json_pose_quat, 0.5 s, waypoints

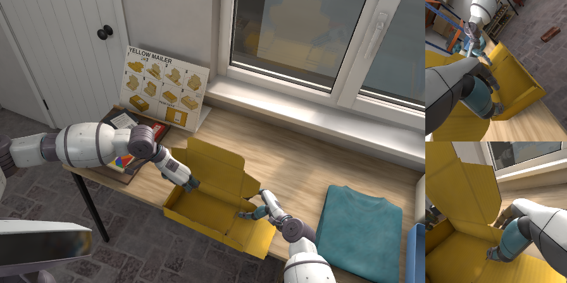R 757 -177 804, -10 77 -63, 97 22 12, 54, tips 21 21 154, 30 95 155, 6 95 155. L 695 54 871, 29 0 -96, 3 100 1, 35, tips 21 -30 153, 30 -86 155, 6 -86 154. Base. Camera 101 -324 1895, 61 27 -75, 43 -90 3
{"right": {"position": [0.757, -0.177, 0.804], "rotation": [0.299, -0.543, -0.722, -0.306], "gripper": 0.054, "thumb": [0.021, 0.021, 0.154], "index": [0.030, 0.095, 0.155], "middle": [0.006, 0.095, 0.155]}, "left": {"position": [0.695, 0.054, 0.871], "rotation": [0.146, 0.014, 0.989, 0.003], "gripper": 0.035, "thumb": [0.021, -0.030, 0.153], "index": [0.030, -0.086, 0.155], "middle": [0.006, -0.086, 0.154]}, "base": [0.000, 0.000, 0.000]}

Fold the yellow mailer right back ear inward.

{"right": {"position": [0.753, -0.212, 0.801], "rotation": [0.271, -0.657, -0.649, -0.272], "gripper": 0.056, "thumb": [0.021, 0.020, 0.154], "index": [0.030, 0.095, 0.154]}, "left": {"position": [0.691, 0.011, 0.806], "rotation": [0.135, 0.014, 0.991, 0.001], "gripper": 0.057, "thumb": [0.021, -0.019, 0.153], "index": [0.030, -0.096, 0.155], "middle": [0.006, -0.097, 0.154]}, "base": [0.000, 0.000, 0.001]}
